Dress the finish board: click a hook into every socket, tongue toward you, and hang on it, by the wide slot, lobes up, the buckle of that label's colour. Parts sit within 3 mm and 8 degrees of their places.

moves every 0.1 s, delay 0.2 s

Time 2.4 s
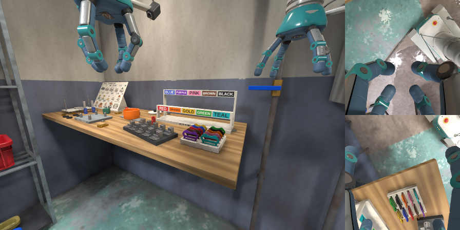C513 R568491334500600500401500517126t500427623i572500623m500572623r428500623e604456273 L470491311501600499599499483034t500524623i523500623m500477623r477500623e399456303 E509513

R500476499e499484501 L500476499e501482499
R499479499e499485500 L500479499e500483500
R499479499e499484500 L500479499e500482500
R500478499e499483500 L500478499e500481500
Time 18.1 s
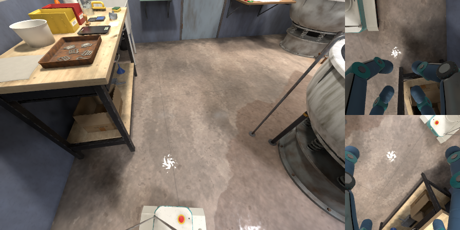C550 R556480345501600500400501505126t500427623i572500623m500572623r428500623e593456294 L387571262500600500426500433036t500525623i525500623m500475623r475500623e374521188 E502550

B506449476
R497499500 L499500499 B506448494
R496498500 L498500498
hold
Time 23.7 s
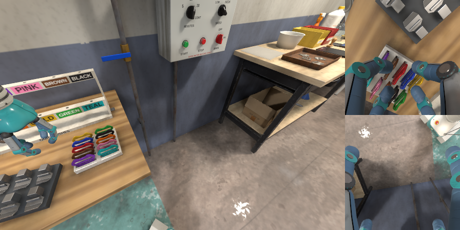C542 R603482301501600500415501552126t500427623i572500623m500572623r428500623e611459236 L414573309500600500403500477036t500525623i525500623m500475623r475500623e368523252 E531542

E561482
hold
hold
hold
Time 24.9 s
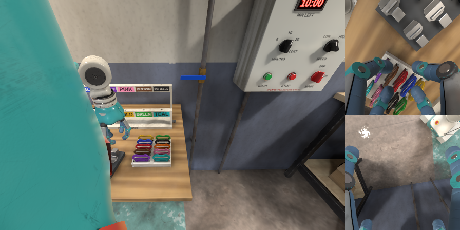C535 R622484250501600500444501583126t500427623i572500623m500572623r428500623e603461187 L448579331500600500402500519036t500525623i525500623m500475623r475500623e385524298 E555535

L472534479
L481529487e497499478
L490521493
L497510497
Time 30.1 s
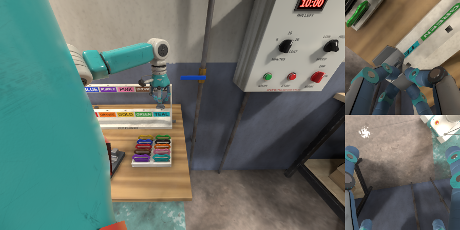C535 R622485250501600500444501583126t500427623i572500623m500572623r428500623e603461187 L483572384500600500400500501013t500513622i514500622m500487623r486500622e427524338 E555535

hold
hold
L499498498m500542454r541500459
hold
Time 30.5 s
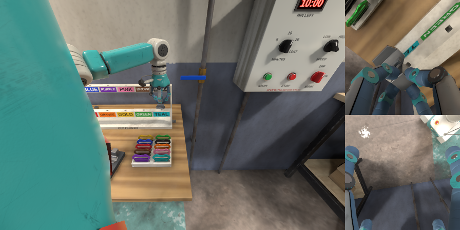C535 R622485250501600500444501583126t500427623i572500623m500572623r428500623e603461187 L483572384500600500400500501013t500513622i514500622m500487623r486500622e427524338 E555535

L499499499
hold
hold
L499502503500499500500
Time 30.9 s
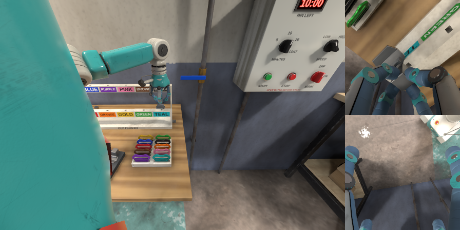C535 R622485250501600500444501583126t500427623i572500623m500572623r428500623e603461188 L483572384500600500400500501013t500513622i514500622m500487623r486500622e427524338 E555535

L499505507
L500506509500499500500
L500506508500498500500
L499503504
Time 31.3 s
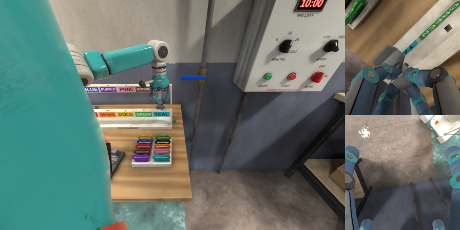C535 R622485250501600500444501583126t500427623i572500623m500572623r428500623e603461188 L483574386500600500400500500013t500513622i514500622m500487623r486500622e428524339 E555535

hold
L499498500
hold
hold
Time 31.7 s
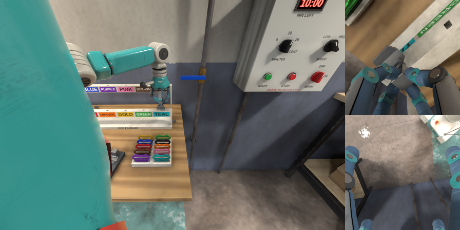C535 R622485250501600500444501583126t500427623i572500623m500572623r428500623e603461188 L483576388500600500400500498013t500513622i514500622m500487623r486500622e429524339 E555535

hold
L500502500
L500506500
L500508499
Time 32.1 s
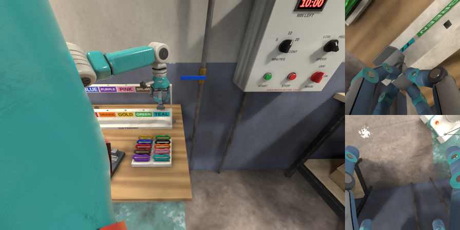C535 R622485250501600500444501583126t500427623i572500623m500572623r428500623e603461187 L483576388500600500400500498013t500513622i514500622m500487623r486500622e429524339 E555535

L499508499
L499508499
L499507499
hold
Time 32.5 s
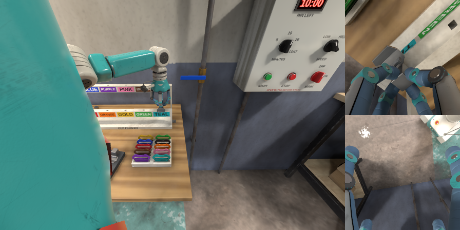C535 R622485250501600500444501583126t500427623i572500623m500572623r428500623e603461187 L483580388500600500400500498013t500513622i513500622m500487623r486500622e430525339 E555535

L499500499
hold
hold
L499504499
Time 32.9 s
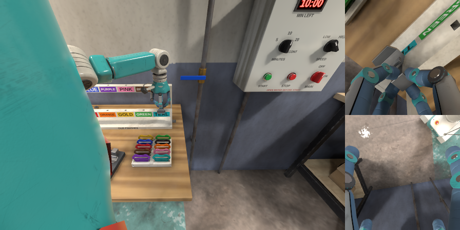C535 R622485250501600500444501583126t500427623i572500623m500572623r428500623e603461188 L484581388500600500400500498013t500513622i513500622m500487623r486500622e430525338 E555535

L499508499
L499512499
L499515499500500500500
L498515499m500541457r541500458
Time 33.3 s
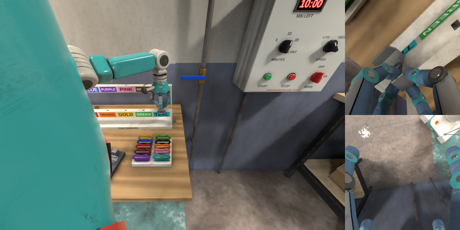C535 R622485250501600500444501583126t500427623i572500623m500572623r428500623e603461188 L484582389500600500400500498013t500513622i513500622m500487622r486500622e431525339 E555535

hold
L499508499
L499502499
L499498499
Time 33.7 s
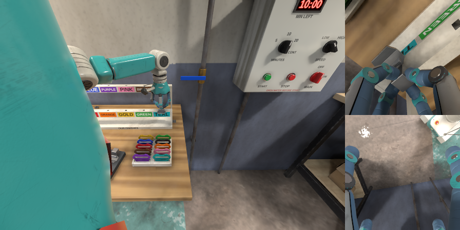C535 R622485250501600500444501583126t500427623i572500623m500572623r428500623e603461188 L484582389501600501400501498013t500513622i513500622m500487622r486500622e431526339 E555535

L499495499
hold
L499495499
hold
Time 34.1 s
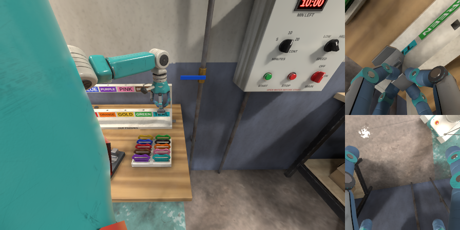C535 R622484250501600499444501583126t500427623i572500623m500572623r428500623e603461187 L483581388500600500400500498013t500513622i513500622m500487622r486500622e430525338 E555535

hold
L499497499t500482489i474500482m500526482r526500483
L499499499t500499500i499500500m500501500r501500500
Lt500501500i501500500m500499500r499500500
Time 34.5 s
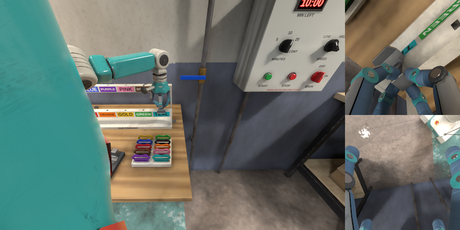C535 R622484250501600499444501583126t500427623i572500623m500572623r428500623e603461187 L483581388500600500400500498013t500513622i513500622m500487622r486500622e430525338 E555535

L499498499t500502500i502500500m500498500r498500500
L499491500t500503499i503500499m500498499r498500499
L499484498t500508500i508500500m500492500r493500500
L500482489i508500500m500491500r493500500
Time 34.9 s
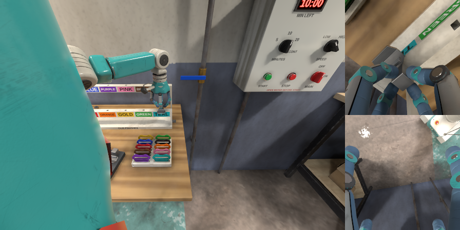C535 R622485250501600500444501583126t500427623i572500623m500572623r428500623e603461187 L483581388500600500400500498019t500516622i516500623m500483623r483500623e430525338 E555535

L499486478t500506501i506500501m500493501
L494493467500502500500m500497500
L487499459500503500500
L476505459500504500500i501500500
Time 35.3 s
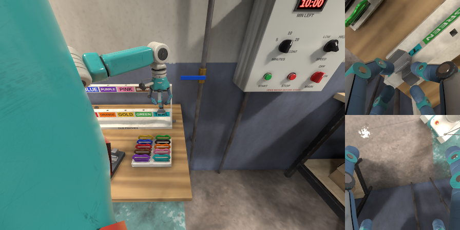C535 R622485250501600500444501583126t500427623i572500623m500572623r428500623e603461188 L483575383500600500400500498034t500523623i523500623m500476623r477500623e427525337 E555535

L466509461499506500500e460505472
L461511464499507500500e458501469
L460512466500506500500e458497468
L459512466500506500500
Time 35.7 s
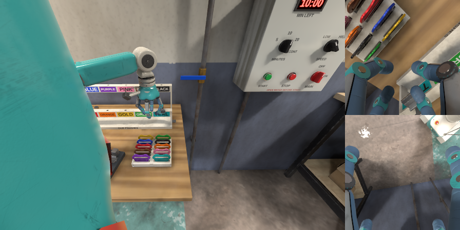C535 R622484250501600500444501583126t500427623i572500623m500572623r428500623e603461188 L473577366500600500400500505036t500524623i524500623m500475623r476500623e412528327 E555535

L459512466500506500500
L460514466500506500500
L461516468499505500500
L467522472499503500500e478493467
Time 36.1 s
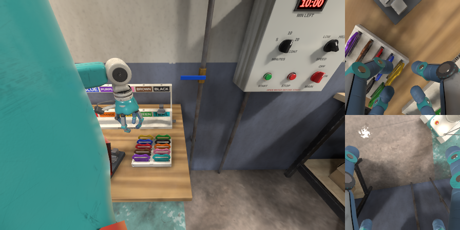C535 R622484250501600499444501583126t500427623i572500623m500572623r428500623e603461188 L453584350500600501401500515036t500524623i525500623m500475623r476500623e393525313 E555535

L474526478500502500500
L483523486
L491517493
L497509498
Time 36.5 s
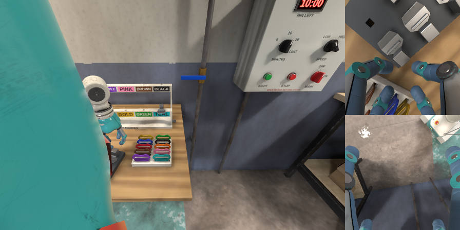C535 R622484250501600500444501583126t500427623i572500623m500572623r428500623e603461188 L441593339501600500402500519036t500524623i525500623m500475623r476500623e383521299 E555535

hold
hold
hold
hold
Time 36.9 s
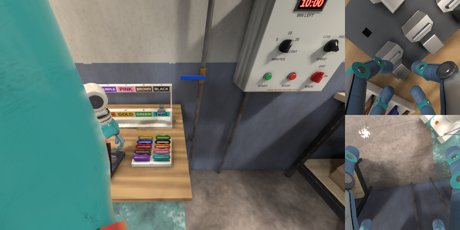C535 R622484250501600500444501583126t500427623i572500623m500572623r428500623e603461188 L439598338500600500402500520036t500524623i525500623m500475623r476500623e383521297 E555535

hold
L500499500
hold
L500499500
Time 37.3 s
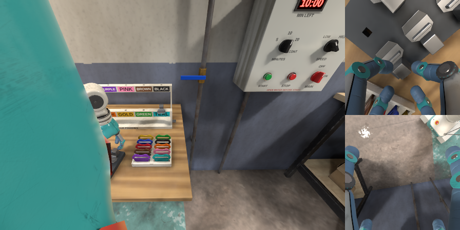C535 R622484250501600500444501583126t500427623i572500623m500572623r428500623e603461188 L439598338500600500402500520036t500524623i525500623m500475623r476500623e383521297 E555535

hold
hold
L499506499t500496500i496500500m500504500r503500500
L499512499t500495500i495500500r504500500
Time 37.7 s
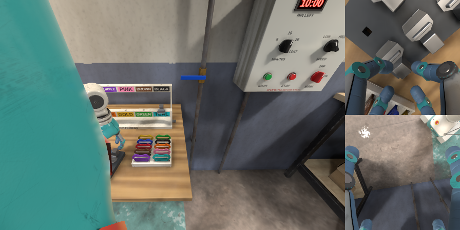C535 R622484250501600500444501583126t500427623i572500623m500572623r428500623e603461188 L439598338500600500402500520036t500524623i525500623m500475623r476500623e383521297 E555535

L500511499t500495500m500504500
L500508499t500495500i495500500m500505500r504500500
Lt500495500i495500500r504500500
Lt500495500i495500500m500505500r504500500
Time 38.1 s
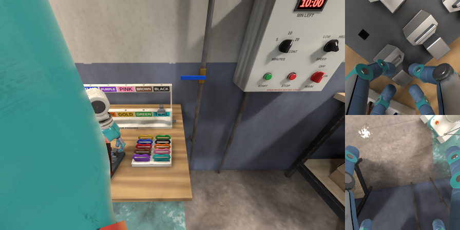C535 R622484250501600500444501583126t500427623i572500623m500572623r428500623e603461188 L439602338500600500402500519027t500519623i520500623m500479623r479500623e384523297 E555535

Lt500495500i495500500m500505500r504500500
Lt500495500i495500500m500505500r504500500
Lt500500499i499500500m500500499r502500501
Lt500486491i480500488m500520488r519500489
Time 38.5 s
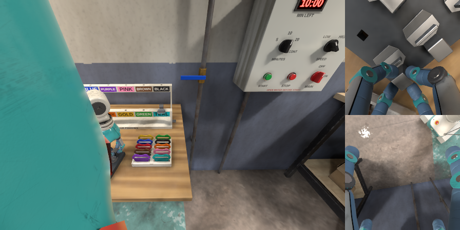C535 R622484250501600500444501583126t500427623i572500623m500572623r428500623e603461188 L439603338500600500402500519018t500514624i516500624m500483624r483500623e384523297 E555535

Lt500473481i464500471m500536471r535500472
Lt500467471i458500455m500543456r542500456
L500498500t500468472m500542457r541500458
L500491500
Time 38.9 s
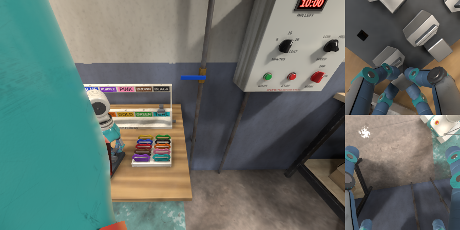C535 R622484250501600500444501583126t500427623i572500623m500572623r428500623e603461188 L439603338500600500402500519014t500512622i513500622m500486622r486500622e384523297 E555535

L500482500t500469473i459500457m500542458r540500459
L501471503
L503462507e494489508
L509461517500498500500
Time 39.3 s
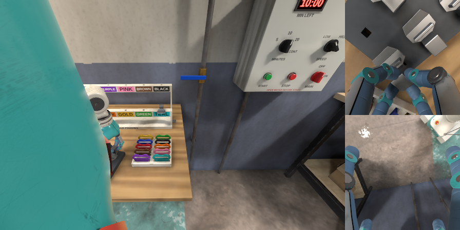C535 R622484250501600500444501583126t500427623i572500623m500572623r428500623e603461188 L439598338500600500402500520013t500512622i513500622m500486622r486500622e383522297 E555535

L514465528500496500500
L518473537500495500500
L521481542500493500500
L522484544500493500500
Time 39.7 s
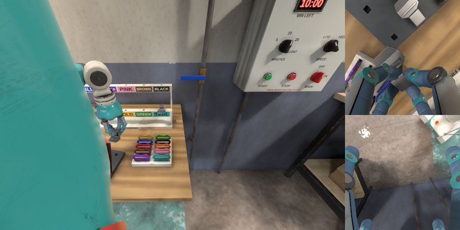C535 R622484250501600500444501583126t500427623i572500623m500572623r428500623e603461188 L444582347500600500401500516013t500512622i513500622m500486622r486500622e383519304 E555535

L522485545500493500500
L520488545500493500500
L518491545500494500500
L515494544501496500500
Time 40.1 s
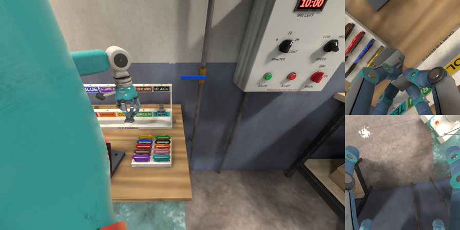C535 R622484250501600500444501583126t500427623i572500623m500572623r428500623e603461188 L454576367500600500400500505013t500512622i513500622m500486622r486500622e394520320 E555535

L512498539501498500500e529501522
L508500529500499500500
L504501518
L501500508
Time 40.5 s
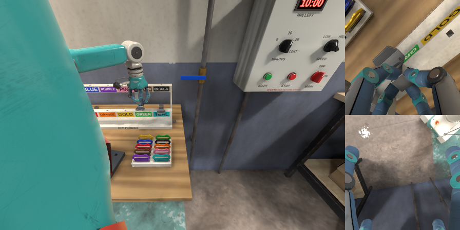C535 R622484250501600500444501583126t500427623i572500623m500572623r428500623e603461187 L460574383500600500400500500013t500512622i513500622m500486622r486500622e407520332 E555535

hold
hold
hold
hold
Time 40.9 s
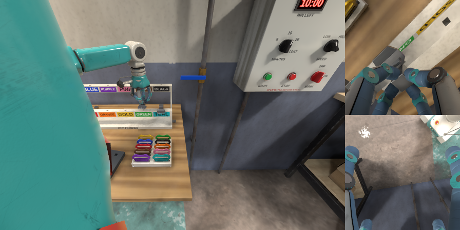C535 R622484250501600500444501583126t500427623i572500623m500572623r428500623e603461187 L461575388500600500400500500013t500512622i513500622m500486622r486500622e412520335 E555535

L499503500501498500500
L498507499500496500500
L498509498
L499509499
L500509500
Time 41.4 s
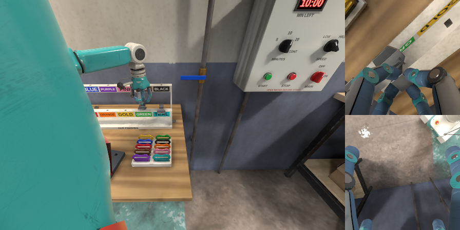C535 R622484250501600500444501583126t500427623i572500623m500572623r428500623e603461188 L461577388500600500400500497013t500512622i513500622m500486622r486500622e412521334 E555535

L500508500
hold
L499500499
hold
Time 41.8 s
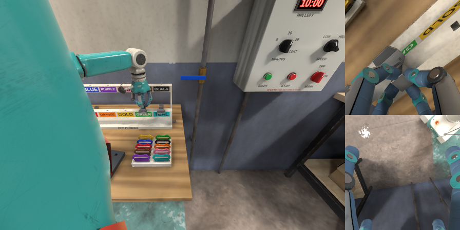C535 R622484250501600500444501583126t500427623i572500623m500572623r428500623e603461188 L461581388500600500400500496013t500512622i513500622m500486622r486500622e413522334 E555535

hold
L499504499
L499508499
L499512499500500500500
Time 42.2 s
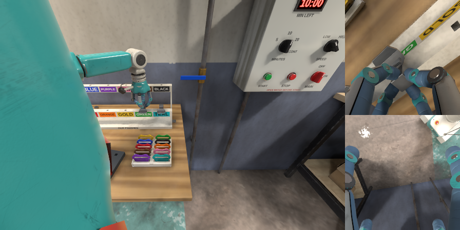C535 R622484250501600500444501583126t500427623i572500623m500572623r428500623e603461188 L461581388500600500400500496013t500512622i513500622m500486622r486500622e413522334 E555535

L499515499
L499516499
L499514499
L500508499
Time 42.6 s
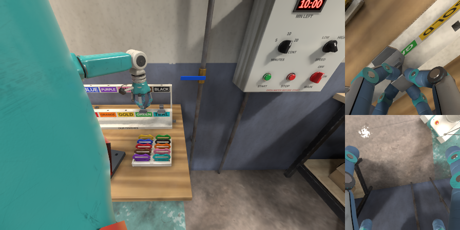C535 R622484250501600500444501583126t500427623i572500623m500572623r428500623e603461188 L461582389500600501400500496013t500512622i513500621m500486621r486500621e413523335 E555535

L500502500
L500498500
L500495499
hold
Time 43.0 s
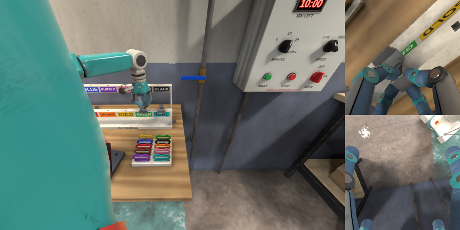C535 R622484250501600500444501583126t500427623i572500623m500572623r428500623e603461188 L461582388500600500400500496013t500512622i513500622m500486621r486500621e413522334 E555535

L500495499
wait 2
L500497500t500482489i474500483m500526483r525500483
L500498500t500499500i499500500m500501500r501500500
L499499500t500501500i501500500m500499500r499500500
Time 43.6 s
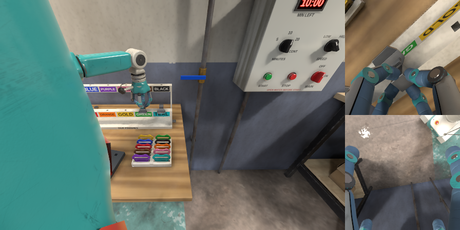C535 R622484250501600499444501583126t500427623i572500623m500572623r428500623e603461187 L461581388500600500400500496013t500512622i513500622m500486622r486500622e412522333 E555535

L499498500t500502499i502500499m500498499r498500499
L499492500t500503499i502500499m500497499r497500499
L500485498t500508500i507500500m500493500r493500500
L500483491t500508501i509500500m500493501r493500501
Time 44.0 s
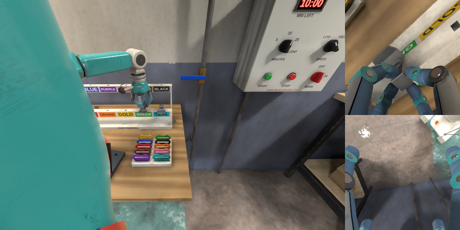C535 R622484250501600500444501583126t500427623i572500623m500572623r428500623e603461188 L461581388500600500400500496018t500515622i516500623m500483622r483500622e413522334 E555535

L499486481t500506501i507500501
L496492469500501500500
L492497459500503500500
L484503455500504500500t500501500
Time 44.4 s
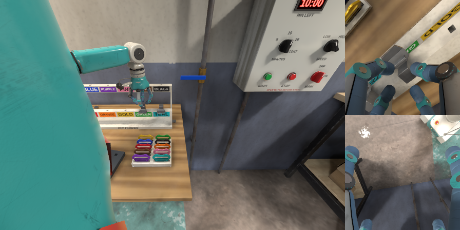C535 R622484250501600500444501583126t500427623i572500623m500572623r428500623e603461188 L461575384500600500400500496033t500523623i523500623m500477623r477500622e409521333 E555535

L477507456500505500500
L472509458499505500500e468499465
L470510459499506500500
L469510460500506500500
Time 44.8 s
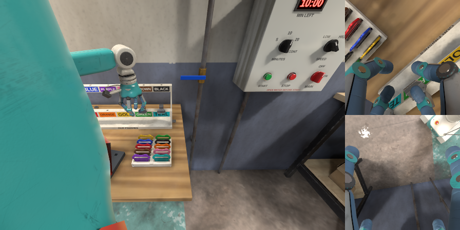C535 R622484250501600499444501583126t500427623i572500623m500572623r428500623e603461188 L456576368500600501400500501035t500524623i525500623m500476623r476500623e396521322 E555535

L469510460500506500500
L469510459500506500500
L470511459500506500500e477487459
L470513460499505500500
